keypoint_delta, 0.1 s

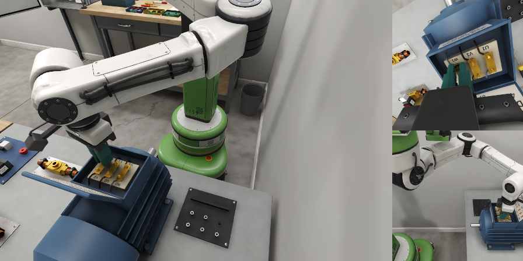R -226 405 304, 0 100 0, 86 0 -51, 9. Base. Camera 664, 0 71 70, 100 0 0

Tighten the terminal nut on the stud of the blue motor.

R500499501488501507514501492 B500500500
